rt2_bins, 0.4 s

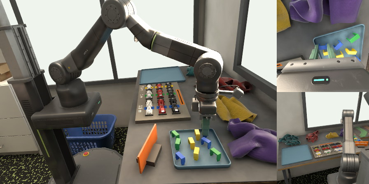R 668 -324 35, 0 0 -100, -20 -98 0, 28. Base. Camera 510 -841 433, -10 90 -41, 99 6 -11

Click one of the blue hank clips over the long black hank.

0 127 130 150 127 127 123 255 128 128 128
